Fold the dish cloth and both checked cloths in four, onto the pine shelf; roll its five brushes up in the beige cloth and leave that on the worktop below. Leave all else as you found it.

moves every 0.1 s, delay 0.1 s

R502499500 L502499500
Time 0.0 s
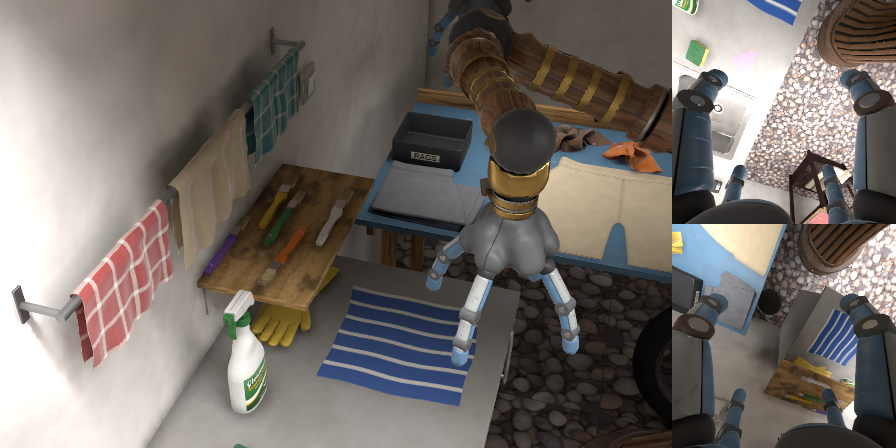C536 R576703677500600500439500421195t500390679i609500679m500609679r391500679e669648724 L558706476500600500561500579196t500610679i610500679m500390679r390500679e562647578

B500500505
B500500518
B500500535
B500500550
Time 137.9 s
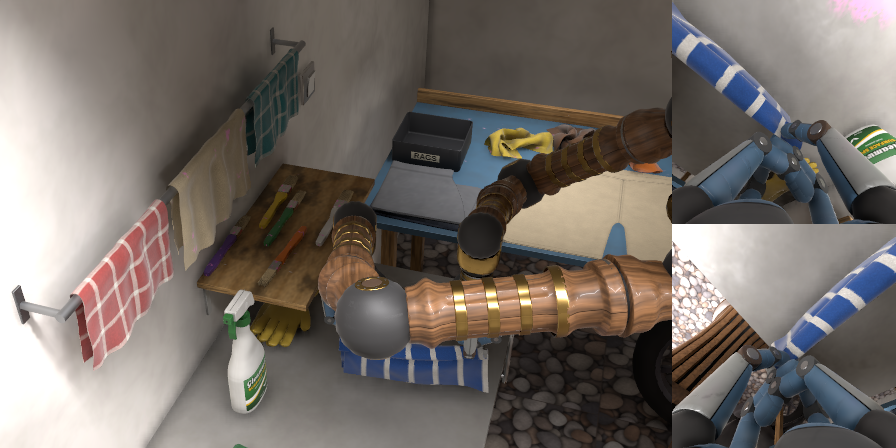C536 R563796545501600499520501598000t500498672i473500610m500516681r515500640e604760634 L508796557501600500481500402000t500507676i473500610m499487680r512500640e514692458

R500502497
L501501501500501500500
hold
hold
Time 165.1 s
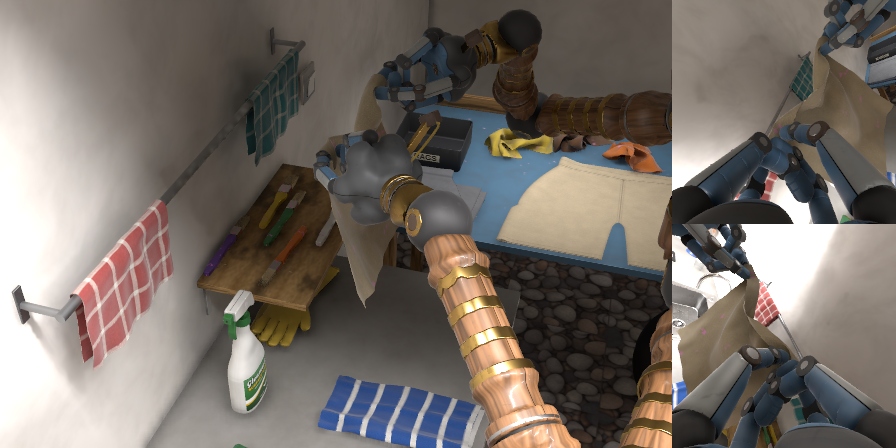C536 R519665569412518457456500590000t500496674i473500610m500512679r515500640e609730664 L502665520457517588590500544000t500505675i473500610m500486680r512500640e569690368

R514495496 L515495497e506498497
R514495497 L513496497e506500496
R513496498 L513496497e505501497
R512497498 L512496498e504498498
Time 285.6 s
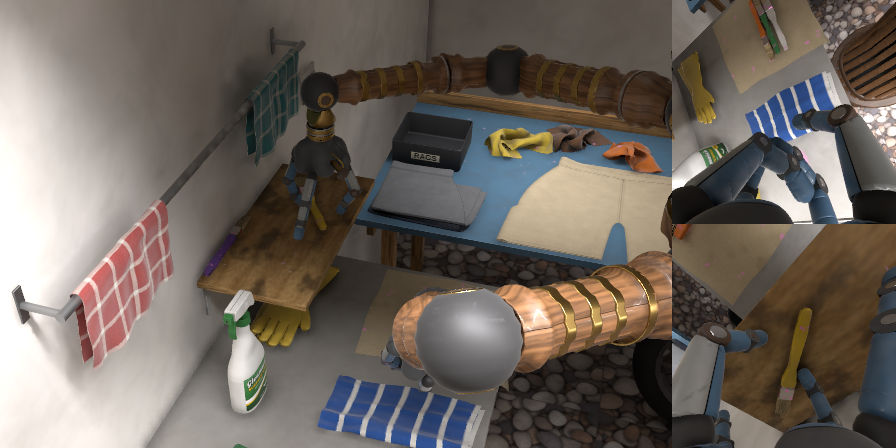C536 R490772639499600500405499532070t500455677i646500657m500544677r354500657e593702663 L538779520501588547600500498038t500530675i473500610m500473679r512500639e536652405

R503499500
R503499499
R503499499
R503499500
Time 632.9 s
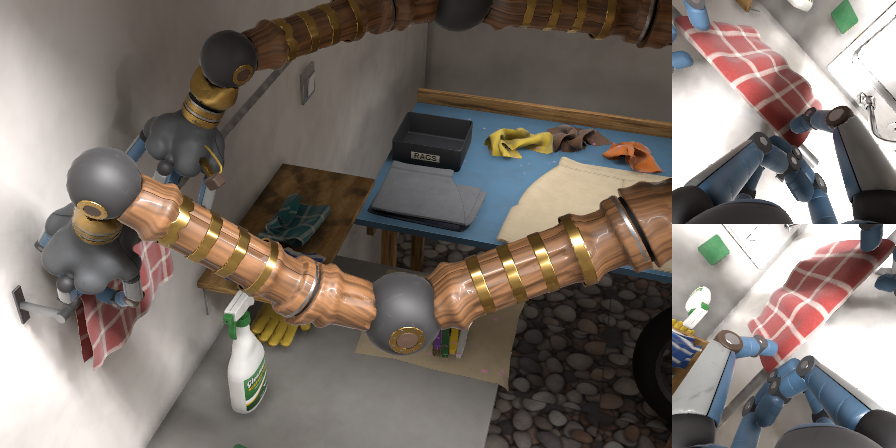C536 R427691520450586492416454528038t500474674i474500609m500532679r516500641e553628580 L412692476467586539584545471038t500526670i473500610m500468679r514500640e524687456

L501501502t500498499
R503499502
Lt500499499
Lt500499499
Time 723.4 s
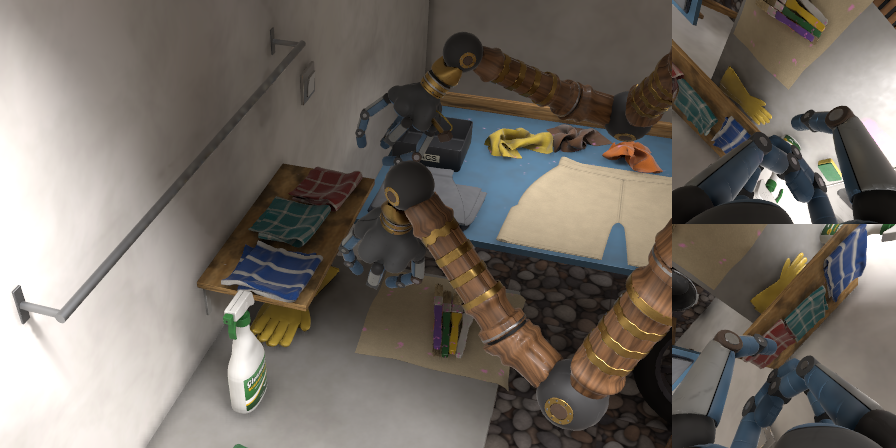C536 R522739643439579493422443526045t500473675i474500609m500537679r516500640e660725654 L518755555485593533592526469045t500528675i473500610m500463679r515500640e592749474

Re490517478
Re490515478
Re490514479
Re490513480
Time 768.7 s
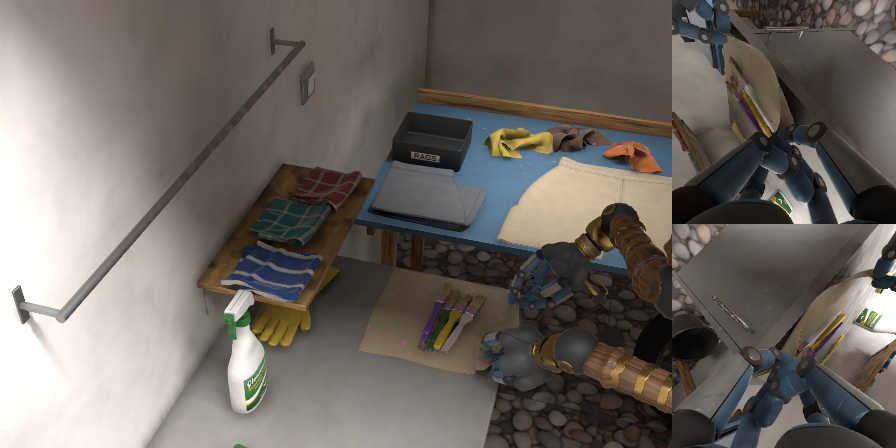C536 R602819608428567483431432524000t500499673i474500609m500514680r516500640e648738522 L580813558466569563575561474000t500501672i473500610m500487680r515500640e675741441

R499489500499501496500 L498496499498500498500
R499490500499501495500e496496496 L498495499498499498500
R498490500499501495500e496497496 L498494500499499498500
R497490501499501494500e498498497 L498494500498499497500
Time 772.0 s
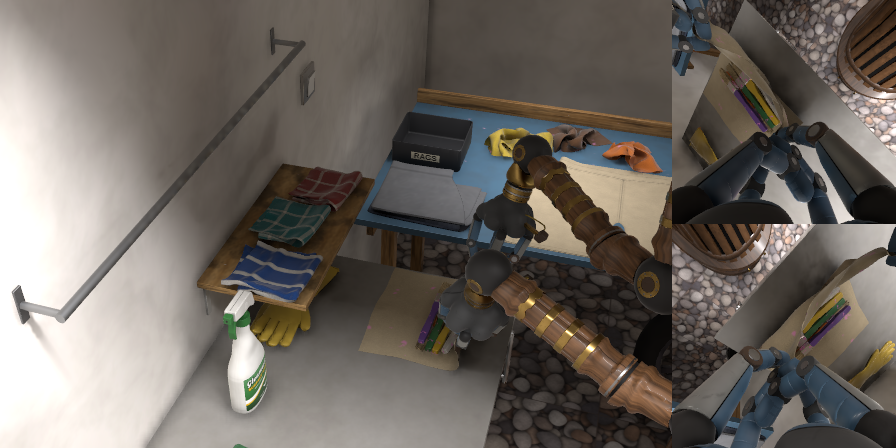C536 R582799615472594481407479531000t500498673i474500609m500514680r516500640e646744534 L564798563498590544593517468000t500501672i473500610m500487679r515500640e641754463

R496496501500500499500 L496496501
R495496502500500498500 L494496502499500498500
R494495502500500497500 L493496501498500498500
R493495502500500498500 L493496501498500498500
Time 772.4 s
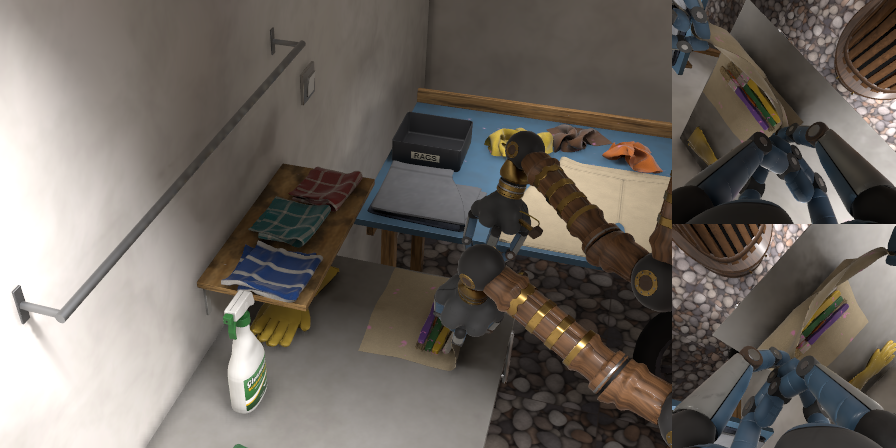C536 R580798615475595480407482532000t500498673i474500609m500514680r516500640e646745537 L562796563501591542594514468000t500501672i473500610m500487679r515500640e637754464

R492495502500500498500 L493496502499500498500
R492496502500500497500 L492497502499500497500
R492498502e496503512 L492497502
R491498503500501498500 L492498503498500498500
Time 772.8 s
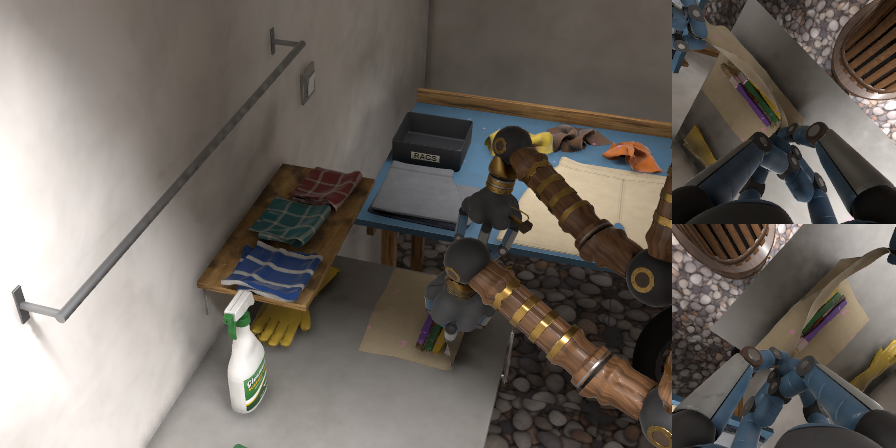C536 R576796617479596480406486532000t500498673i474500609m500514680r516500640e646747543 L558795564504592540594510468000t500501672i473500610m500487679r515500640e631754467

R492498503500501498500 L492499503
R493499503500500498500e505506519 L492499503499500498500
R493499502e508507521 L493499502499499498500
R494499502500500499500e507506520 L494499502
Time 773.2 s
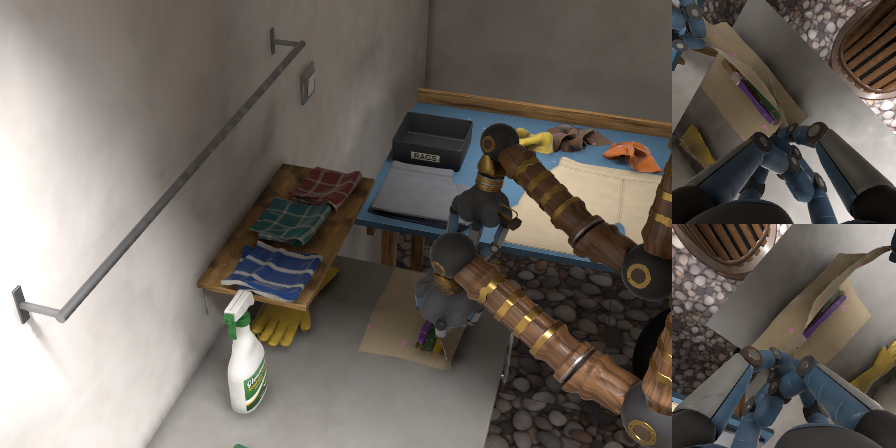C536 R572796618483596480406490532000t500498673i474500609m500514680r516500640e646749549 L554795566506592538594507468000t500501673i473500610m500487679r515500640e624754469

R495499501 L495499502499500499500
R496499500500500499500 L496499501
hold
L500499499
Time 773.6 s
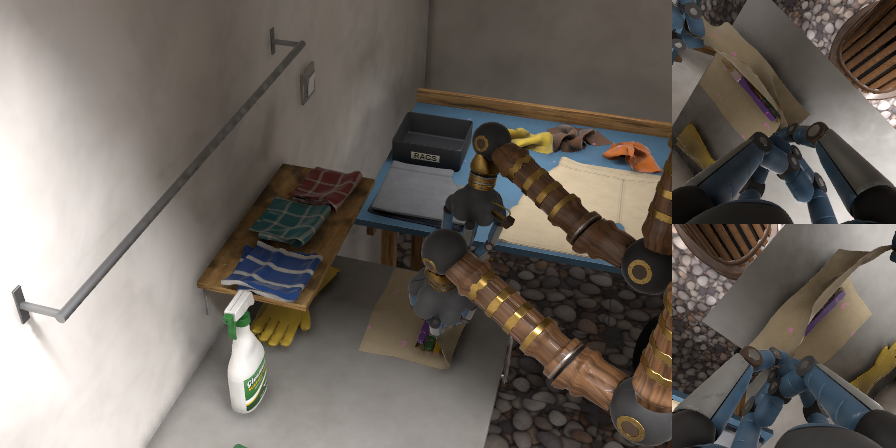C536 R570796619485597480406491532000t500498673i474500609m500514680r516500640e648751556 L552795567507593537595505468000t500501673i473500610m500487679r515500640e620754471

hold
hold
hold
hold
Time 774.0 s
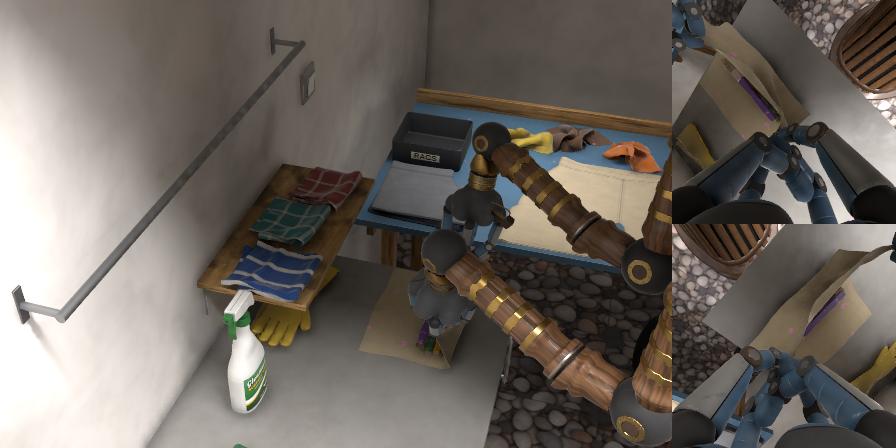C536 R570796619484597480406491532000t500498673i474500609m500514680r516500640e648751556 L552795567507593537595505468000t500501673i473500610m500487679r515500640e620754471

hold
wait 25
R499500500 L499500500
R498500501 L497500500
R498500501e503502512 L496500500500500499500
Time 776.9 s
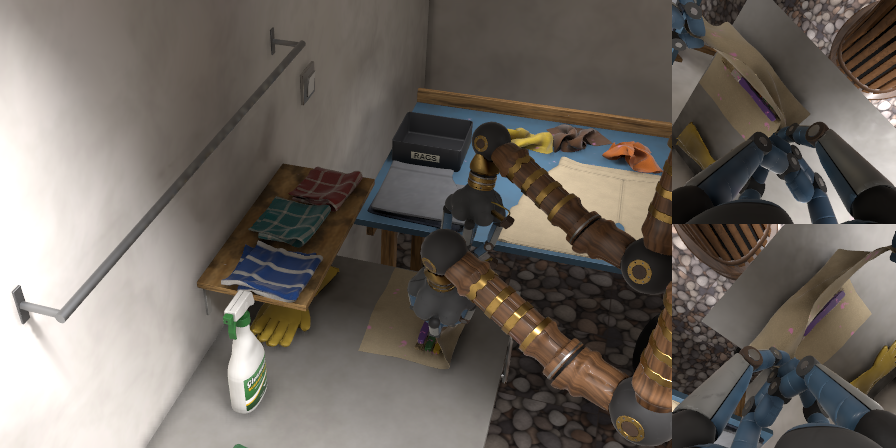C536 R570796619484597480406491532000t500498673i474500609m500514680r516500640e648751556 L552795567507593537595505468000t500501673i473500610m500487679r515500640e620754471

R497501501500500499500e506503516 L496501500
R497501501e506504518 L496501500
R496501501500500499500e506504517 L496501500
R496501501e504503517 L495502500499500499500
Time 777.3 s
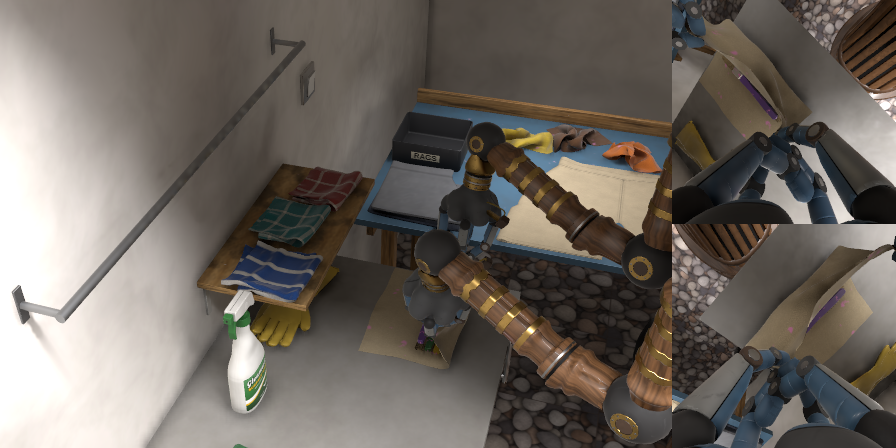C536 R568797620485597480406492532000t500498673i474500609m500514680r516500640e650752561 L550795567508593537595504468000t500501673i473500610m500487679r515500640e618754472

R496502501 L494502501
R495502501500500499500 L494502501
R495502502e506502524 L495503501
R496503502500500499500e508502525 L495503501500500499500
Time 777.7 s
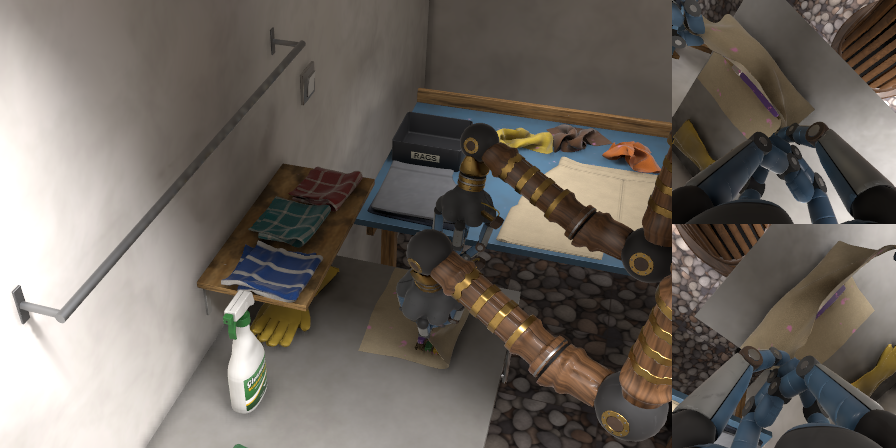C536 R566798620487597480406494532000t500498673i474500609m500514680r516500640e651753568 L547796568509593536595503468000t500501673i473500610m500487679r515500640e615754473

R496504501e507502524 L494503501
R495504501500500499500e505501523 L494504501500500499500
R494504501 L494505501
R494505502 L494505501
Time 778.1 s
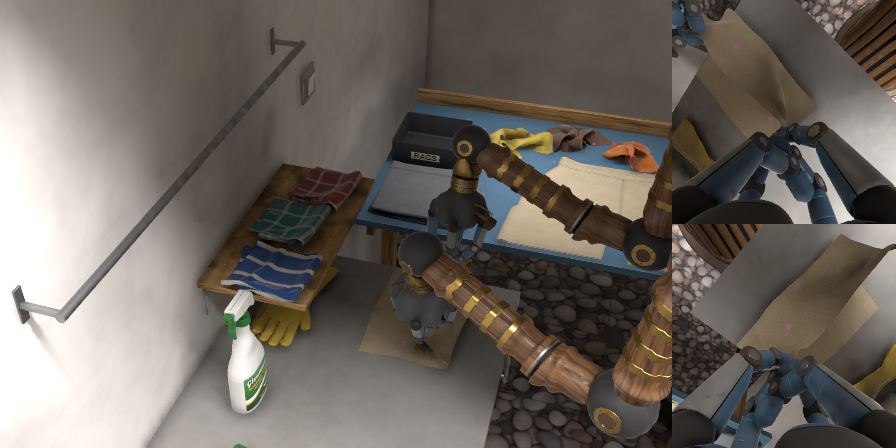C536 R563800621490598480405496532000t500498673i474500609m500514680r516500640e654754578 L544798569511593536595501468000t500501673i473500610m500487679r515500640e611753474

R494506501500500500500 L494505501500500500500
R495506501 L494506501
R496506501500500500500 L494507501500500500500
R496506500 L496507500500500499500
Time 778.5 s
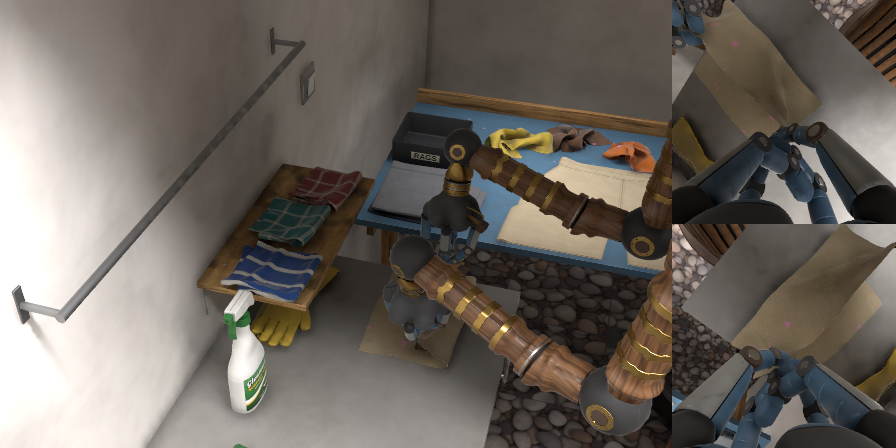C536 R560802623491598481405497532000t500498673i474500609m500514680r516500640e656754586 L541801570511593535595501468000t500501673i473500610m500487679r515500640e609752475

R497507500500500500500 L498507500
R500507500 L499507499
R501506498 L500507499
R501505498 L501507498
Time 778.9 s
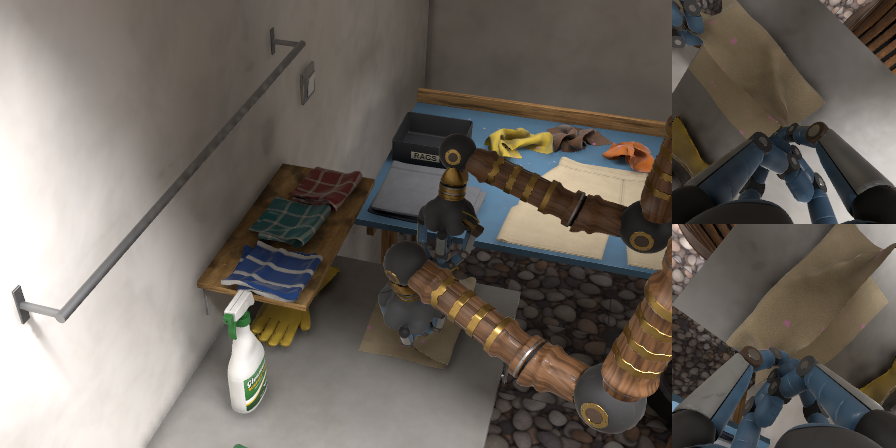C536 R558806623491598481405498532000t500498673i474500609m500514680r516500640e656753590 L539805570512593535595500468000t500501673i473500610m500487679r515500640e607752475

R501505499501500500500 L502507498
R502505499 L502506499
R502505499 L502506499
R502505499 L502506498
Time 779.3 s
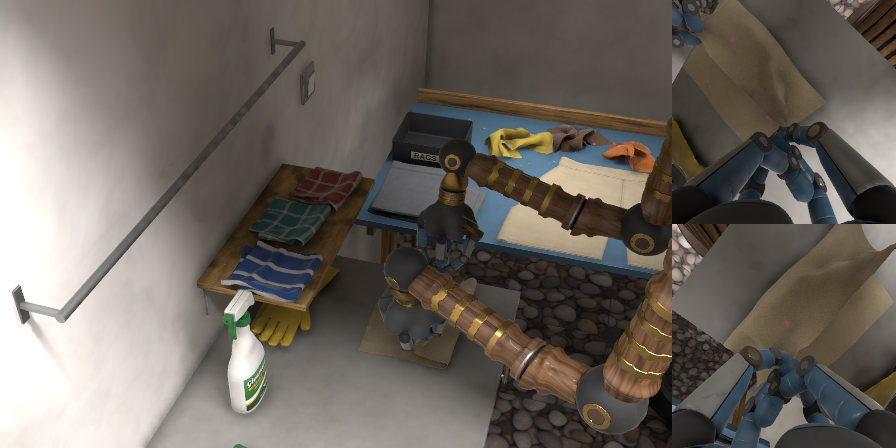C536 R558809623491598481405498532000t500498673i474500609m500514680r516500640e656754588 L539808570512593535595500468000t500501673i473500610m500487679r515500640e608752475

R502505498 L502506498
R502504498 L503506498
R502504498 L503506498
R503503499 L503505498
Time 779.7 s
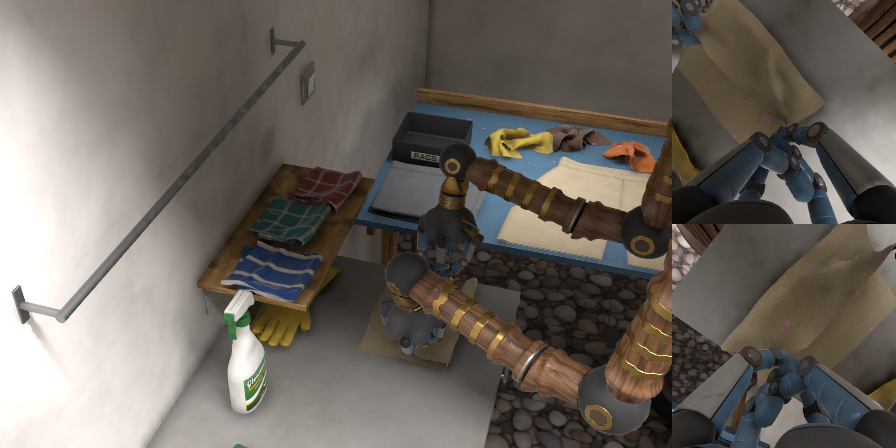C536 R559811623491598481405498532000t500498673i474500609m500514680r516500640e656754586 L540811570512593535595500468000t500501673i473500610m500487679r515500640e609753475

R503503499 L503504499
R503502498 L503503499
R503502498 L503503498
hold
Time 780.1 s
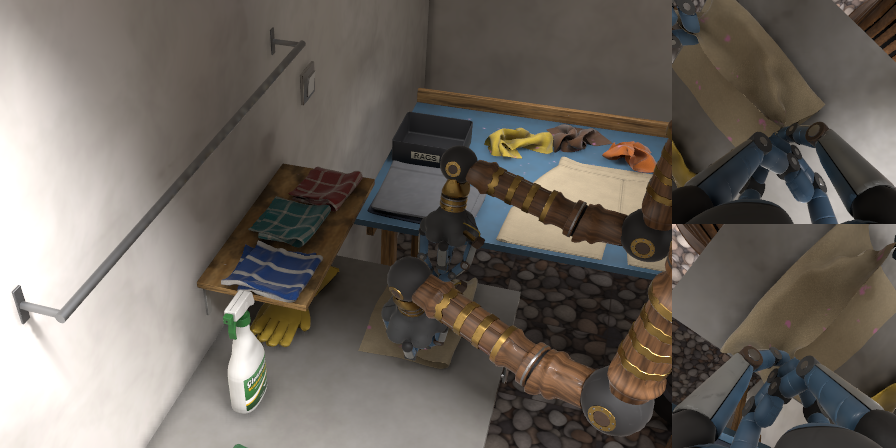C536 R559813623491598481405498532000t500498673i474500609m500514680r516500640e655754583 L541814570512593535595500468000t500501673i473500610m500487679r515500640e610753474

L501500499
hold
hold
L501499499
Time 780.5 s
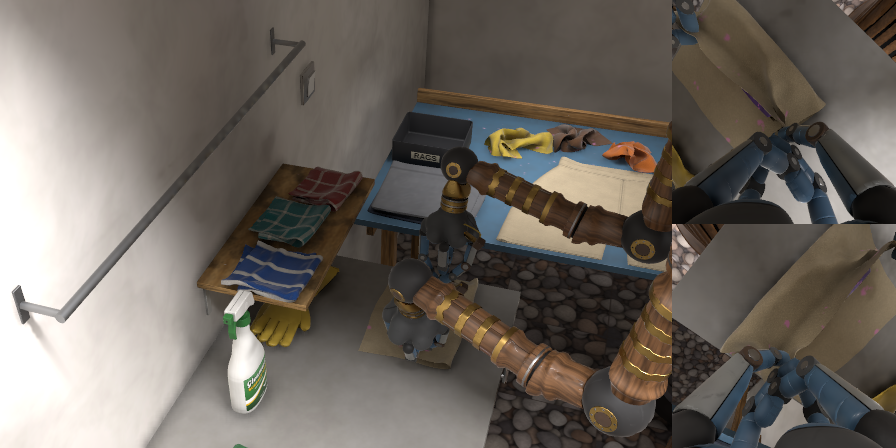C536 R560814623491598481405498532000t500498673i474500609m500514680r516500640e655754582 L541814569512593535595500468000t500501673i473500610m500487679r515500640e610753474

hold
R502499498 L502499498
hold
hold
hold
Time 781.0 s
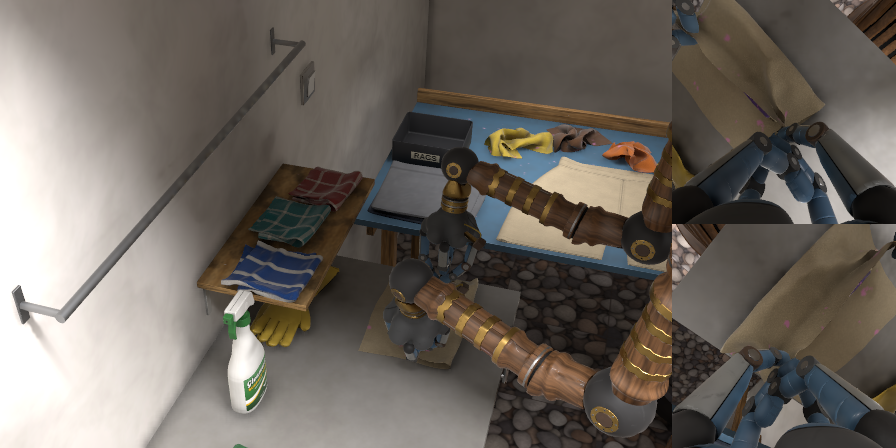C536 R560814622491598481405498532000t500498673i474500609m500514680r516500640e655754582 L542814569512593535595500468000t500501673i473500610m500487679r515500640e611753474

hold
R501499499 L498499500
R500499499 L495500501
R499499499 L493502502
R498500500 L492504502
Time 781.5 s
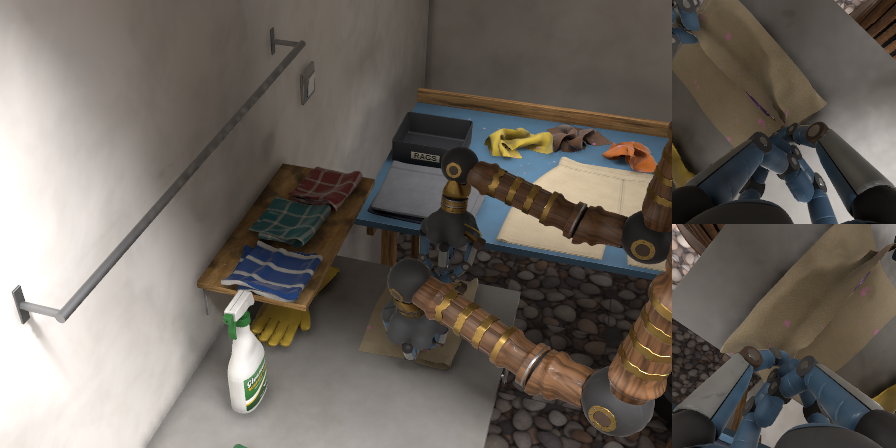C536 R560814622491598481405498532000t500498673i474500609m500514680r516500640e655754582 L541814569512593535595500468000t500501673i473500610m500487679r515500640e610753474

R498501500 L492505501
R499501500 L493505501
R500501500 L495505501
R500500500 L497505500
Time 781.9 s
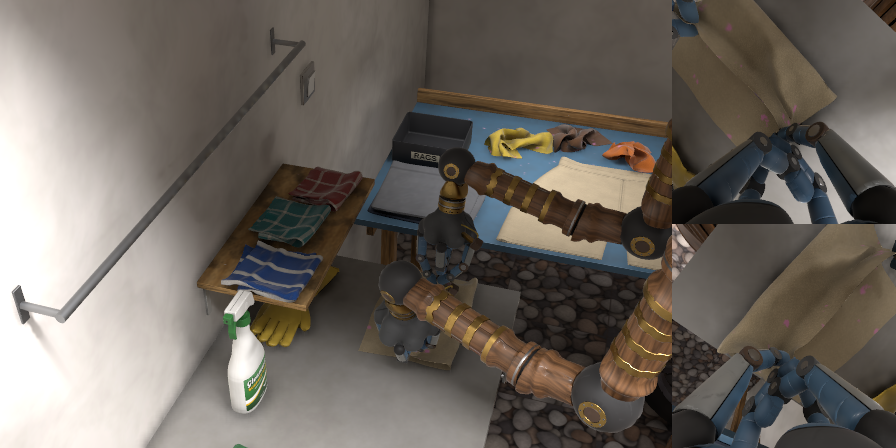C536 R559814623492598481405498532000t500498673i474500609m500514680r516500640e656754586 L537817571512593535595500468000t500501673i473500610m500487679r515500640e606752476

L499503499
hold
hold
hold
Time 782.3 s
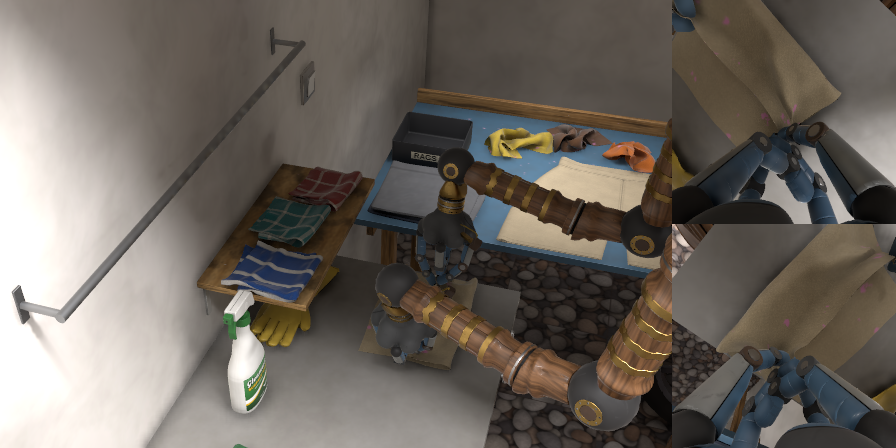C536 R558814623491598481405498532000t500498673i474500609m500514680r516500640e656754587 L536818571512593535595500468000t500501673i473500610m500487679r515500640e605752476

hold
hold
R501500499 Lm500494501
hold
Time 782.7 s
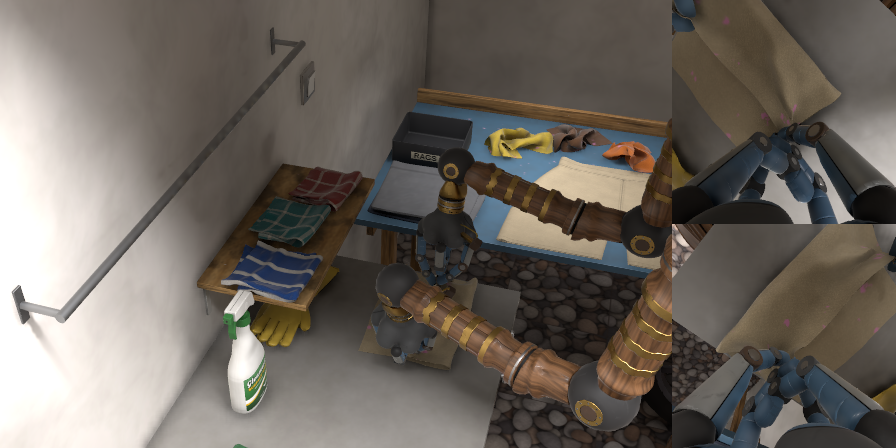C536 R558814623491598481405498532000t500498673i474500609m500514680r516500640e656754587 L536818571512593535595500468000t500501673i473500610m500487679r515500640e605752476

Lm500494501
Lm500494500
Lm500494500
Lm500494500
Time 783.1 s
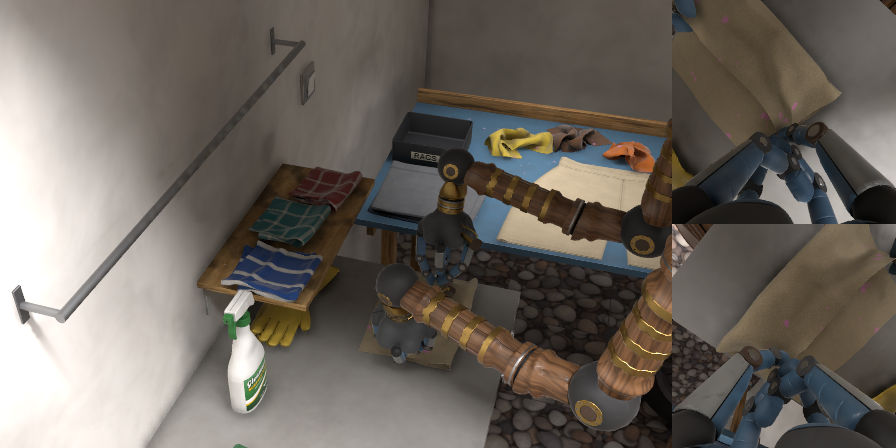C536 R558815623491598481405498532000t500498673i474500609m500514680r516500640e656754587 L536818571512593535595500468001t500501673i473500610m500481680r515500640e605752476

Lm500494500
Lm500494500
Lm500494500
Lm500494500
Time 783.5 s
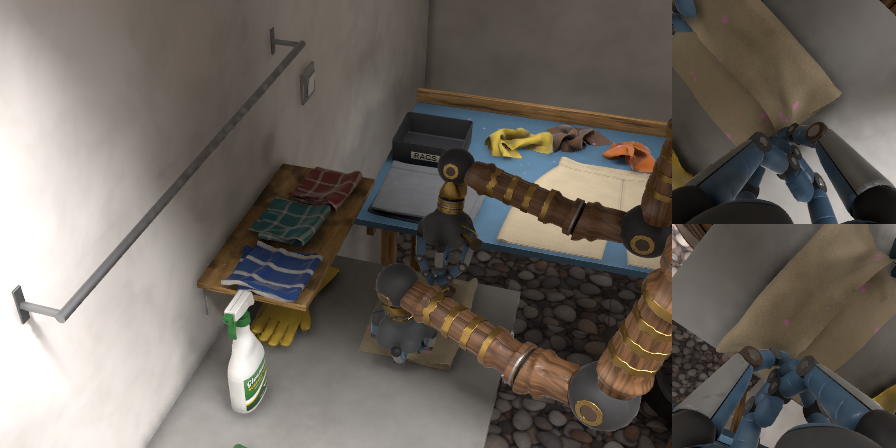C536 R558815623491598481405498532000t500498673i474500609m500514680r516500640e656754587 L536818571512593535595500468008t500501673i473500610m500474680r515500640e605752476

Lm500494499
Lm500494499
Lm500496499
Rm500503500 Lm500498500
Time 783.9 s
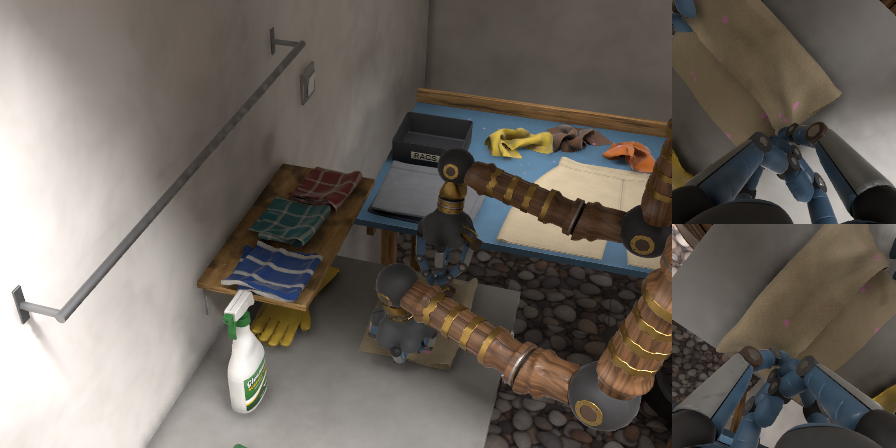C536 R558815623491598481405498532000t500498673i474500609m500514680r516500640e656754587 L536818571512593535595500468015t500501673i473500610m500467679r515500640e605752476

Rm500506501
hold
Rm500506500
Rm500506500
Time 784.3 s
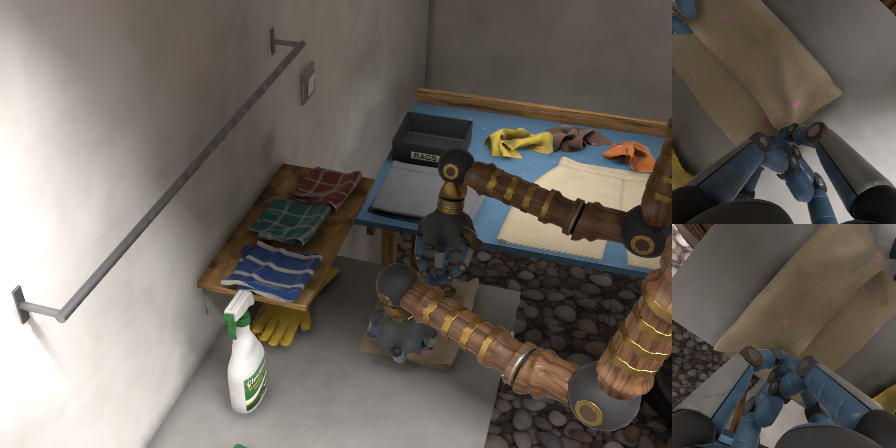C536 R558815623491598481405498532000t500498673i474500609m500517680r516500640e656754587 L536818571512593535595500468017t500501673i473500610m500465679r515500640e605752476

Rm500506500
Rm500506500
Rm500506500
Rm500506500
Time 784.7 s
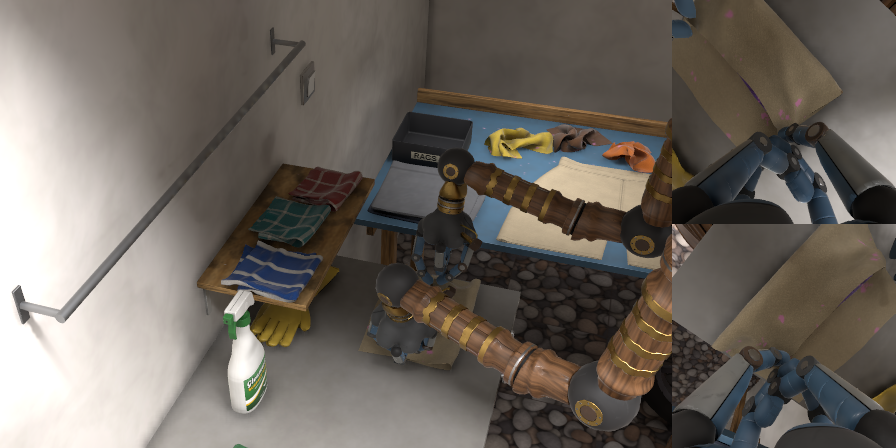C536 R558815623491598481405498532006t500498673i474500609m500524680r516500640e656754587 L536818571512593535595500468017t500501673i473500610m500465679r515500640e605752476

Rm500506500
Rm500506500
Rm500506499
Rm500504499
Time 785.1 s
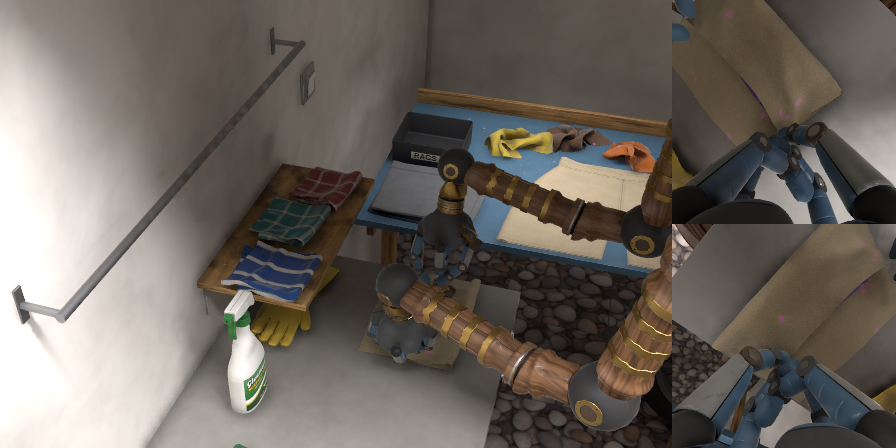C536 R558815623491598481405498532013t500498673i474500609m500531680r516500640e656754587 L536818571512593535595500468017t500501673i473500610m500465679r515500640e605752476

Rm500502499
R499500499 L499500500
R497501500 L497502501
R495502501 L495503502
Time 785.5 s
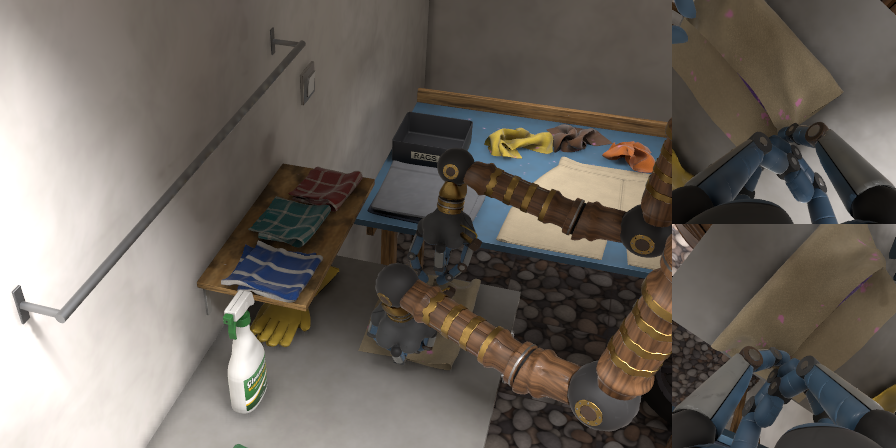C536 R558815623491598481405498532017t500498673i474500609m500535679r516500640e656754587 L535818571512593535595500468017t500501673i473500610m500465679r515500640e605752476

R493503502e502497527 L494502502
R492503501 L493501503
R492501502 L493501503
R491499503 L493499503
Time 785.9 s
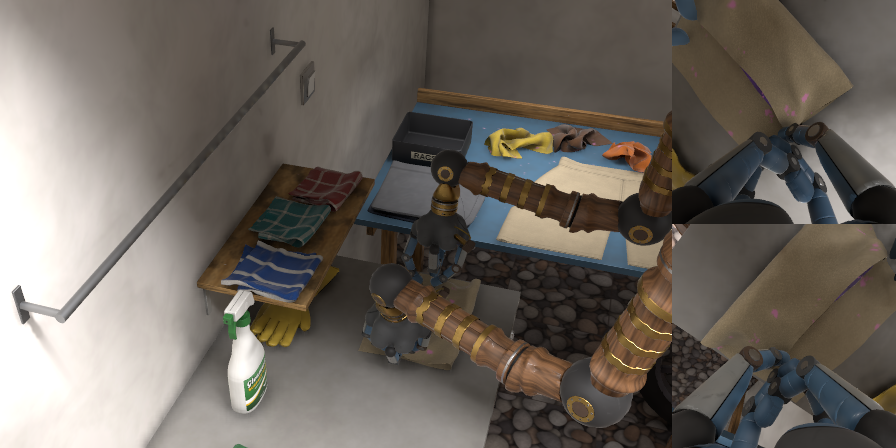C536 R555816624492598481405498532017t500498673i474500609m500535679r516500640e657753597 L533820572512593535595500468017t500501673i473500610m500465679r515500640e602751478

R490499504 L493497503
R490498504 L494496503
R491498503 L495495503
R491498503 L495494503
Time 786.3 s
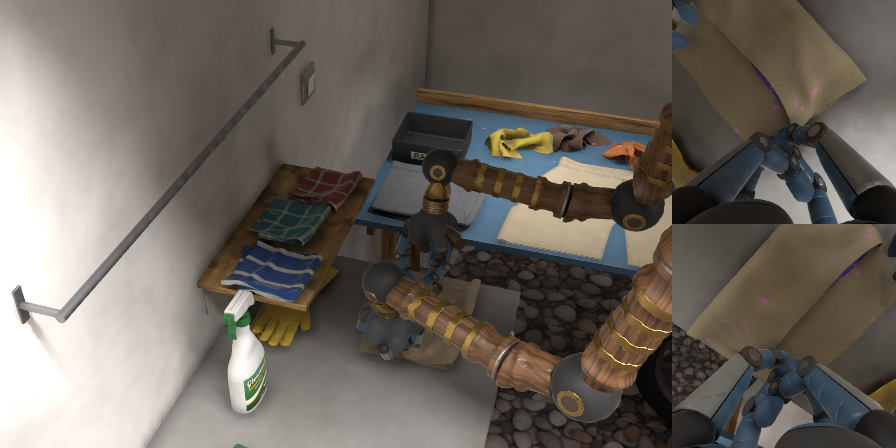C536 R550816626492598481405498532017t500498673i474500609m500535679r516500640e655750606 L530820574512593535595500468017t500501673i473500610m500465679r515500640e598750479

R492498504 L496494503
R494497503 L498494503
R495497502 L499495502
R497498501 L500496500
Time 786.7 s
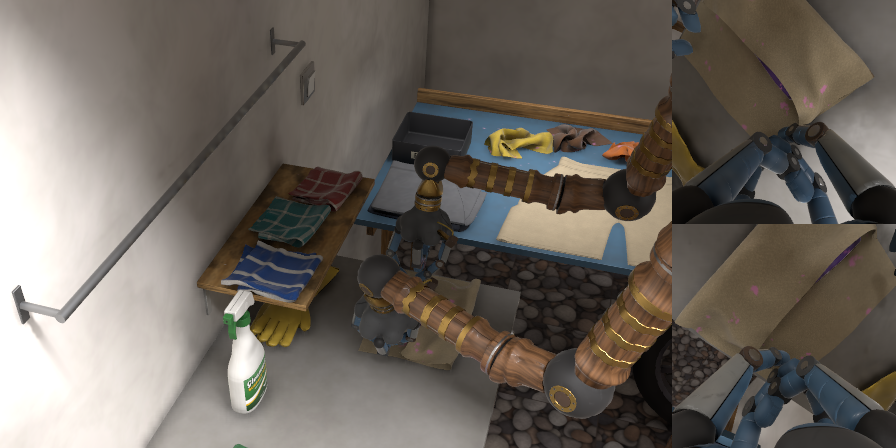C536 R546816628492598481405498532017t500498673i474500609m500535679r516500640e652749612 L527817577512593535595500468017t500501673i473500610m500465679r515500640e596749480

hold
hold
Lt500504502m500503500
Lt500511503
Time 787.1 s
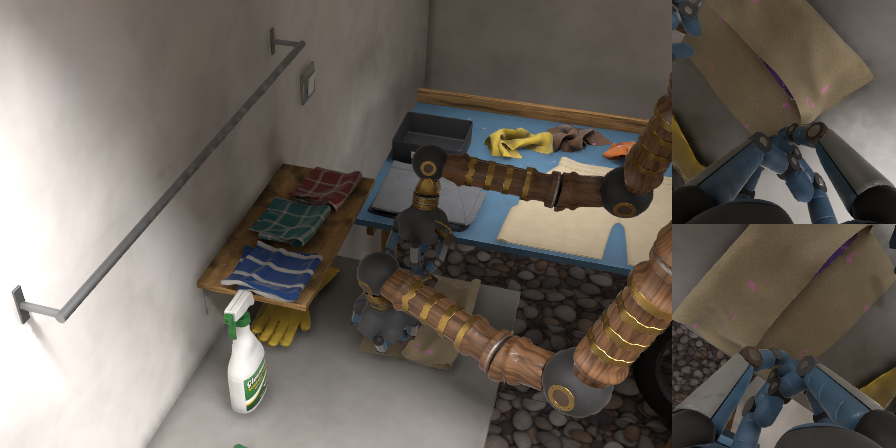C536 R545816629491598481405498532017t500498673i474500609m500535679r516500640e651748613 L527816577512593535595500468017t500501673i473500610m500465679r515500640e595749481

hold
Lt500511503
Lt500511502
Lt500511502
